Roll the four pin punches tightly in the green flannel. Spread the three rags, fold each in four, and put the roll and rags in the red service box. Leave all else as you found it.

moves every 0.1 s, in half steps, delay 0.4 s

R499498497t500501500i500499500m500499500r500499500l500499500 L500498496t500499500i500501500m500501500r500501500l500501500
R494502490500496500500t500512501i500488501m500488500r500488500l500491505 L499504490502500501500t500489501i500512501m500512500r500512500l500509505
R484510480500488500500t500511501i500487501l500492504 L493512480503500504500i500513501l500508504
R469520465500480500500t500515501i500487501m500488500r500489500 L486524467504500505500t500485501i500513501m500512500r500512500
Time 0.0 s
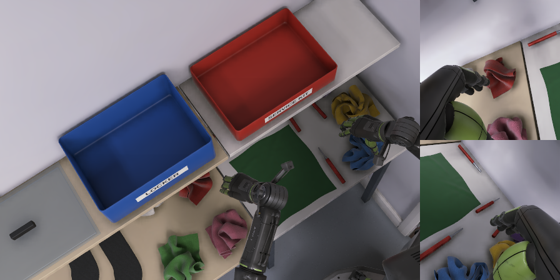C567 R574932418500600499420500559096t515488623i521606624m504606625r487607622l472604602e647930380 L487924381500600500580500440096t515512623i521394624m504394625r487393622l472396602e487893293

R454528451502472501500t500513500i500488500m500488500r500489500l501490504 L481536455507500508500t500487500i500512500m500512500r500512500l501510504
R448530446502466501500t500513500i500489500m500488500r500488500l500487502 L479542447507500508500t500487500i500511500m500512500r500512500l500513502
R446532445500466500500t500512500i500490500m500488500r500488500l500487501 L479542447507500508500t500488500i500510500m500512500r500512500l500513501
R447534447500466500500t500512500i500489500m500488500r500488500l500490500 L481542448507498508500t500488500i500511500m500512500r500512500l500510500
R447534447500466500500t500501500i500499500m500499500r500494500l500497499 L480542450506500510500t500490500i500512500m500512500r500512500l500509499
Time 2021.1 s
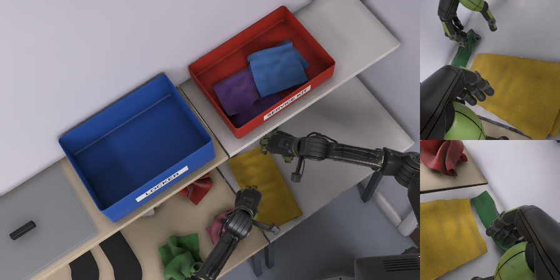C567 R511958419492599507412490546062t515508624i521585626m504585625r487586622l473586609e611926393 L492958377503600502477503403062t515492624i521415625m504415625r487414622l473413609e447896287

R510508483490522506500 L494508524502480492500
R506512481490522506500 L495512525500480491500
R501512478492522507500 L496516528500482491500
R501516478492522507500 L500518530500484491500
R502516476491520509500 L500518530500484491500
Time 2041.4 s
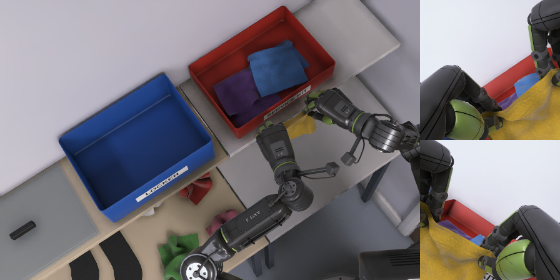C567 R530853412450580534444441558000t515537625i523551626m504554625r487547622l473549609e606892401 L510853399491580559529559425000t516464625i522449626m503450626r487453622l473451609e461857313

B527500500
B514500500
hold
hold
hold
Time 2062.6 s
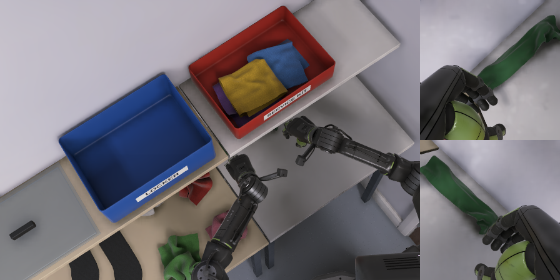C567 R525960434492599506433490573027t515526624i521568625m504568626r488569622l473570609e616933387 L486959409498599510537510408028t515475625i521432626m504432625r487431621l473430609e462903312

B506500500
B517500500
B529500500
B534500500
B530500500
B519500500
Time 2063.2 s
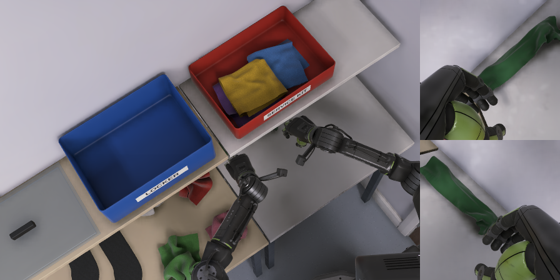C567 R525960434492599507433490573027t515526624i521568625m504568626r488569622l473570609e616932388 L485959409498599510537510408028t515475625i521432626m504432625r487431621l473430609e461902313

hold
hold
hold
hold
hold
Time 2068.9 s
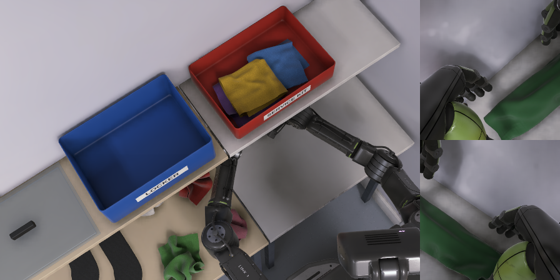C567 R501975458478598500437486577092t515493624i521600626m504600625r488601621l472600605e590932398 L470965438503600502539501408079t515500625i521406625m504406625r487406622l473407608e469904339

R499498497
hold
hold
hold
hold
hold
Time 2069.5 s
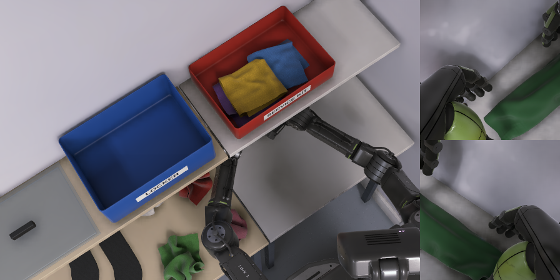C567 R501976459478598500438486577092t515493624i521600626m504600625r488601621l472600605e590933397 L470965438503600502539501408079t515500625i521406625m504406625r487406622l473407608e469904339

R503498499
R506498501
R509496505
R509496505
R509496505
R509498505499500502500
R509498505
R509498505
R509496505
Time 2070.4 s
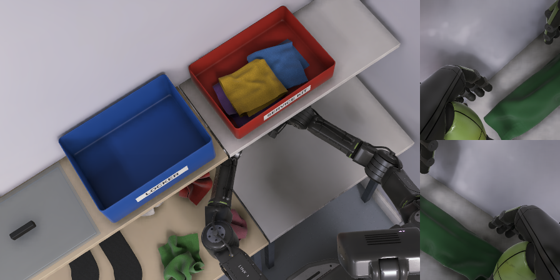C567 R502976460478598500438486577092t515493624i521600626m504600625r488601621l472600605e591932398 L470965438503600502539501408079t515500625i521406625m504406625r487406622l473407608e469904339

R509496505
R509496505
R509498505
R509496505
R509496505
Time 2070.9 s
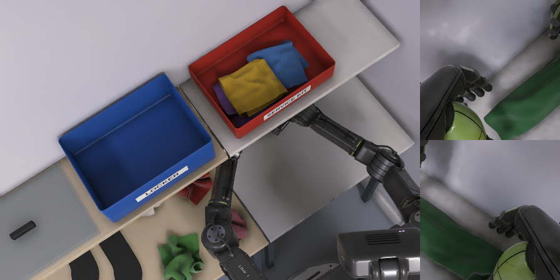C567 R504977462477597500438486577092t515493624i521600626m504600625r488601621l472600605e592932398 L470965438503600502539501408079t515500625i521406625m504406625r487406622l473407608e469904339

R509496505
R509498505
R509498505
R510498503
R510498503
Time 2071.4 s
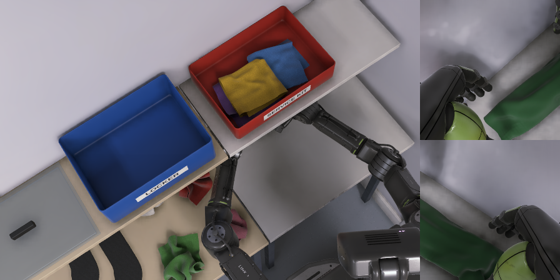C567 R506976464477597500438486577092t515493624i521600626m504600625r488601621l472600605e593932399 L470965438503600502539501408079t515500625i521406625m504406625r487406622l473407608e469904339

R509498505
R509496505
R509496505
R508496502
R506496501
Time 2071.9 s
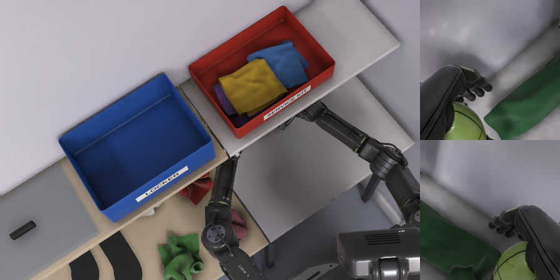C567 R509976466477597500438486577092t515493624i521600626m504600625r488601621l472600605e595931400 L470965438503600502539501408079t515500625i521406625m504406625r487406622l473407608e469904339

R503498499
R501498498
hold
hold
hold
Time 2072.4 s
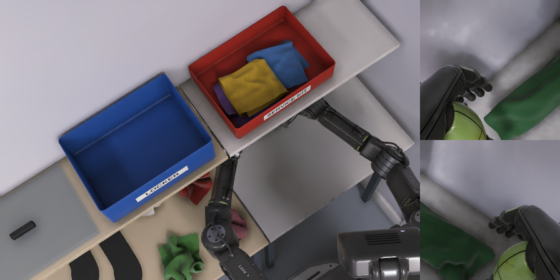C567 R511976468477597500438486577092t515493624i521600626m504600625r488601621l472600605e596931400 L470965438503600502539501408079t515500625i521406625m504406625r487406622l473407608e469904339

R502496492499502497500 L501500498
R504496489500504496500 L501504498
R504496489498504495500 L499506497
R504496489498504495500 L499506497
R504494489498504495500 L502506497
R502496488498504495500 L502506497
R499496486498504495500 L501506498
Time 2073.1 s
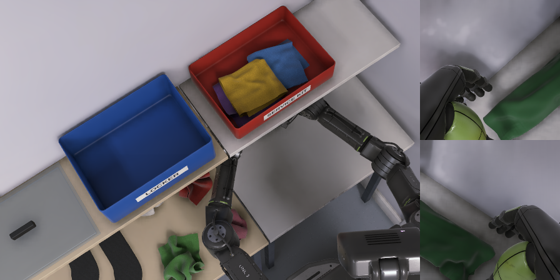C567 R512976467479598500439487578092t515493624i521600626m504600625r488601621l472600605e596931400 L470966439503600502540501408079t515500625i521406625m504406625r487406622l473407608e469904339

R496498486497504496500 L499506497
R492496489 L499506497
R490496490499502497500 L499506497
R491498491499502497500 L502506497
R491498491499502497500 L500506496
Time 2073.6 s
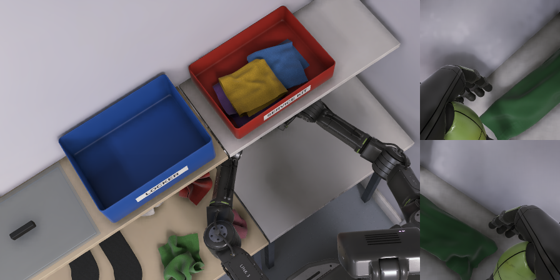C567 R513976465483599499441491580092t515493624i521600626m504600625r488601621l472600605e596932400 L470968439503600502539501408079t515500625i521406625m504406625r487406622l473407608e470905340

R491498491499502497500 L499506497
R492498493499502497500 L499508497
R494500494498502499500 L500508496
R496500495498502499500 L500508496
R497500498498500499500 L499508497
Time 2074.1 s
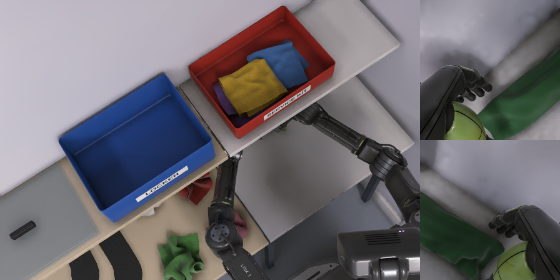C567 R511976462486599498443494582092t515493624i521600626m504600625r488601621l472600605e594932399 L470971439503600502539501408079t515500625i521406625m504406625r487406622l473407608e471907340

R498500499498500499500 L501508498
R498498499498500499500 L502508497
R499498497 L500508496
R499498497
hold
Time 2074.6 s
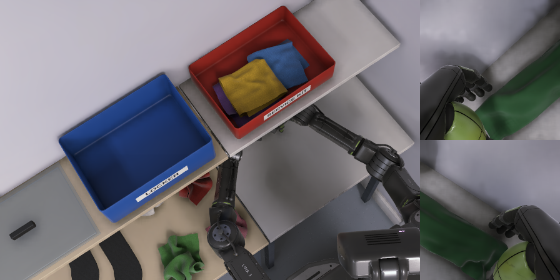C567 R509977462488599496444496583092t515493624i521600626m504600625r488601621l472600605e591931399 L469974439503600502540501408079t515500625i521406625m504406625r487406622l473407608e473908340

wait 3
R501498498 L502498497
R499502497 L502500497
R499502497 L500502496
R500502496 L500502496
R499502497 L499502497
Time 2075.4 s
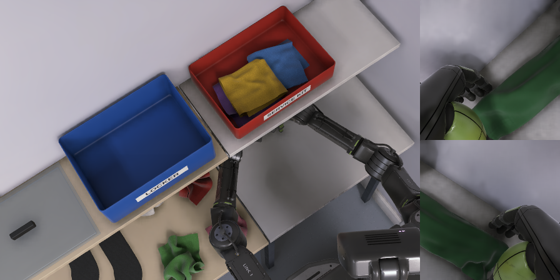C567 R509977462488599496444497583092t515493624i521600626m504600625r488601621l472600605e591931399 L469976439503600502539501408079t515500625i521406625m504406625r487406622l473407608e474909340

R499502497 L501502498
R499502497 L502500497
R501502498
R501502498 L500500496
R499502497 L500502496
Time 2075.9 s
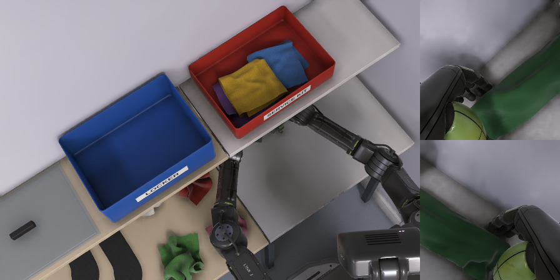C567 R509978462488599496444497583092t515493624i521600626m504600625r488601621l472600605e590931399 L469977439503600502539501408079t515500625i521406625m504406625r487406622l473407608e474910341

Rt500501500
hold
R501502498
hold
Rt500505501i500498500m500497501r500497500l500498501 Lt500499500i500503500m500503500r500502500l500503501
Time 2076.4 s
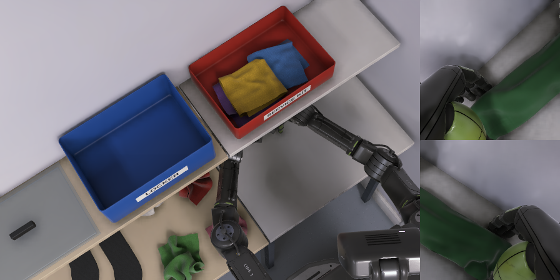C567 R508979462488599496444497583092t515493624i521600626m504600625r488601621l472600605e590931399 L469977439502600503539501408079t515500625i521406625m504406625r487406622l473407608e475910341

Rt500507501i500496500m500494501r500494500l500496502 Lt500497500i500506500m500505500r500505500l500506501
Ll500506501
R502504497t500506500i500496500m500495500r500494500l500496502 Lt500497499i500506500m500505500r500505500
Rt500505500i500496500m500496500r500494500l500496502 L502502497t500496499i500506500m500505500r500505500l499499499
Rt500505500i500496500m500496500r500494500l500496502 Lt500496500i500506500m500505500r500505500
Rt500507501i500496500m500495500r500494500l500496502 Lt500494500i500506500m500505500r500505500l499497498
Rt500507501i500496500r500494500l501496501 Lt500493500i500505500m500505500r500505500l499497498
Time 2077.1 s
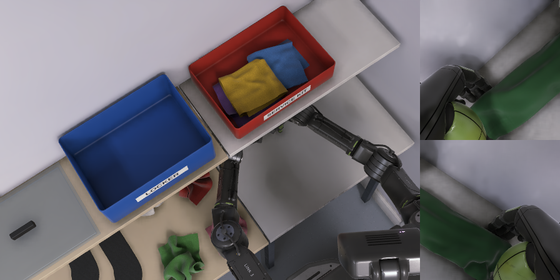C567 R508979462488599496444497583086t515495624i521596626m504597626r488596621l472597606e590931399 L469977439502600503539502408074t515499625i521411625m504408625r487410622l473415610e475910341

Ri500496500m500495500r500494500l500495501 Lt500494500i500505500m500505500r500505500l499494498
Rt500506500i500496500m500495500r500495500l500495500 Lt500494500i500505500m500505500r500505500l499492498
R501504498i500496500m500495500r500495500l500495500 Lt500494500i500505500r500505500
Rt500506500i500496500m500495500r500495500l500496500 Li500505500m500505501r500505500
Rt500507500i500496500m500495500r500495500l500495500 Lt500494500i500505500r500505500
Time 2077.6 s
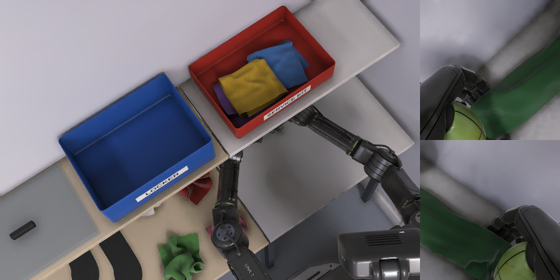C567 R508979462488599496444497583078t515498624i521590626m504592625r488587621l472590609e590931399 L470977439502600503539502408061t515493624i521420625m504413625r487417622l473417611e475910341

Rt500507500i500496500m500495500r500495500l500495500 Lt500495500i500505500m500504500r500505500
Rt500507500i500496500m500495500r500495500l500495500 Lt500496500i500504500m500505500r500505500
Rt500508501i500495500m500495500r500495500l500495500 Lt500496500i500505500m500505500r500505500
Rt500508501i500495500m500495500r500496500l500495500 Li500505500m500504500r500505500
Ri500495500m500495500r500496500l500495500 Lt500496500i500505500m500504500r500505500
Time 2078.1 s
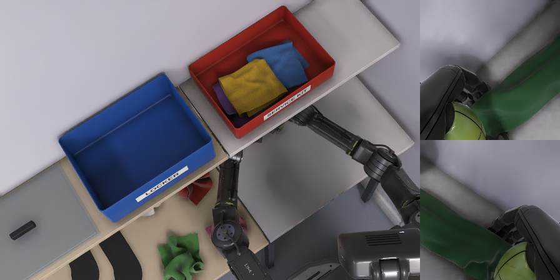C567 R508979462488599495444497583068t515502624i521584626m504586625r488579621l472582609e590931399 L470977439503600503539501408048t515486624i521427625m504418625r487425622l472410609e475910341

Rt500506500i500495500m500495500r500496500l500495500 Lt500496500i500505500m500504500r500506500
Ri500494500m500495500r500496500l500495500 Lt500496500i500505500m500504500r500505500
R501504498500500500500t500505500i500494500m500495500r500496500l500495500 L499502497t500495500i500505500m500504500r500506500
Rt500507500i500494500m500495500r500496500l500495500 Lt500501500i500506499m500504500r500506500
Rt500507500i500494500m500495500r500496500l500495500 L500502496i500506499m500504500r500506500
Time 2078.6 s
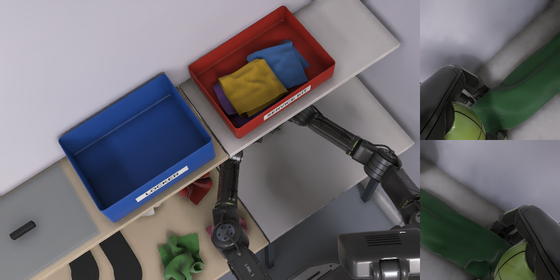C567 R508979462488599495444497583056t515507625i521578626m504579625r488572621l472574609e590931399 L470977439503600502539501408039t515483624i521434625m504424625r487432622l472410609e475910341

Rt500507500i500493500m500495500r500496500l500495500 Li500506499m500504500r500506500
Rt500507500i500493499m500495500r500496500l500495500 Li500504500m500504500r500506500
Rt500507500i500493499m500495500r500496500l500495500 Li500504500m500504500r500506500
Rt500508500i500493500m500495500r500496500l500495500 Li500504500m500504500r500506500
Rt500508500i500495500m500495500r500496500l500495500 Li500505500m500504500r500506500
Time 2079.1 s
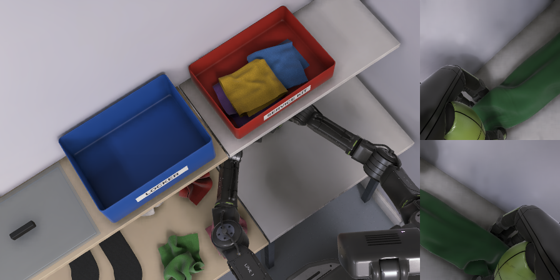C567 R508979462488599495444498583046t515510624i521571626m504572625r488566621l472567609e589931399 L470977439503600503540501408030t515480624i521440625m504430625r488440622l472410609e475910341

Rt500508500i500494500m500495500r500496500l500495500 Li500506499m500504500
Rt500508499i500493499m500495500r500496500l500495500 Li500506499m500504500
Rt500509499m500495500r500496500l500494500 L500504496i500506499m500504500
Rt500508499i500493499m500495500r500496500l501494500 Li500505499m500504500
R502504497t500507500m500496500r500496500l501495500 Lm500504500
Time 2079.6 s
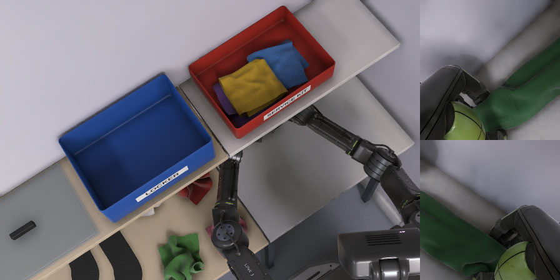C567 R508979462488599495444498583031t515517625i521561626m504564625r488560621l472559609e589931399 L470977439503600503540501408026t515482624i521445626m504437625r488450622l472410609e475910341

Rt500506500i500494499m500496500r500496500 L501502494m500504500
R502506497t500507500i500494499m500496500r500495500 Lm500504500
R502506497t500508500m500496501r500495500 Lm500504500
Rt500508499i499495499m500496500r500496500 Lm500504500
R502506497t500509499i499495499m500496500 L501502498m500504500
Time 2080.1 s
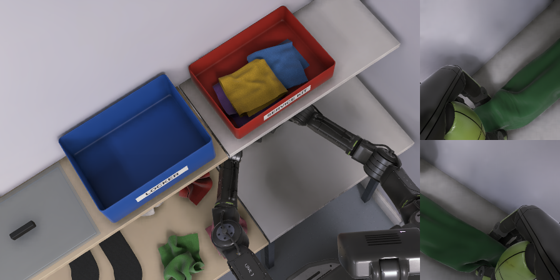C567 R508979462488599495444497583015t515526624i522554626m504556625r488553621l472550609e590931399 L469977439503600502540501408020t515482624i521451625m504443625r488453622l472410609e475910341

R502504497t500505499m500495500 Lm500504500
Ri500498499m500495500 Li500499500m500504500
Rt501516496i499492497m500497498 Lt500494500i499500500m500499500
Rt503531489i498485493m500495496 Lt501479496i499507497m500502498
Rt505542480i497478489m501492494 Lt503465490i498515493m501505496l500501500
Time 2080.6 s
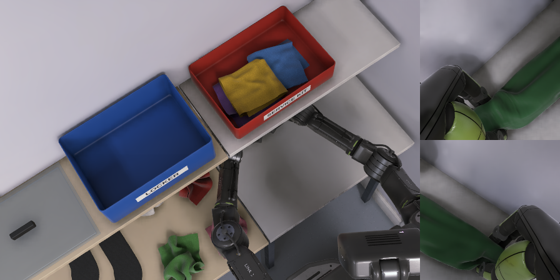C567 R508979462488599495444497583008t515529625i521552626m504551625r488547622l473549609e590931399 L470977439503600502540501408016t515482624i521452625m504449625r488453622l472410609e475910341

Rt505542480i498476489m501490495 Lt504462485i498519490m501509495l500502501
R502504497m501490495 Lt503469487
Lt503469487i497519490m500509497l500502501
Rt505541480m500488494 Lt503468486m500510496l501501500
L500502496
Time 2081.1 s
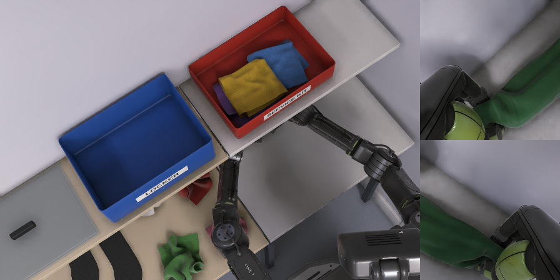C567 R508979462488599495444497583004t514532625i519552626m504550625r488547622l473549609e590931399 L470978439503600502539501408005t516472623i521454624m504452624r488453622l472410609e475910341

Ri497477488 Lt503466485l501499500
R502506497 Li497519490
Ll500497499
Lt503465484m501510495
R502504497t505541480 Ll500501500
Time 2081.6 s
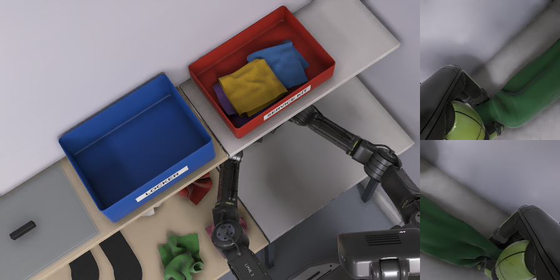C567 R508979462488599495444497583003t515533625i521550626m502550625r488547622l473549609e590931399 L470978439503600503539501408000t516469623i521454624m504454624r488453622l473414610e475910341

L499502497
hold
L500502496l500501500
R501506498
Ll500501500
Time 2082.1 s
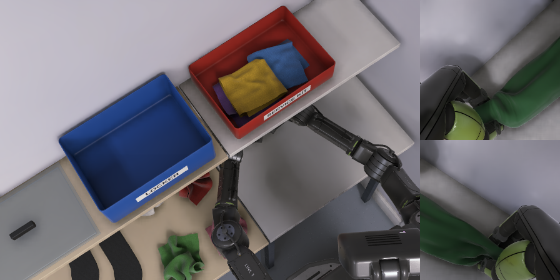C567 R508979462488599495444497583002t515533625i522551626m502550625r488547622l473549609e590931399 L470977439503600503539501408000t516469623i521454624m505454624r488453622l473412609e475910341

R502504497 Ll500501500
hold
hold
hold
Ll500501500
hold
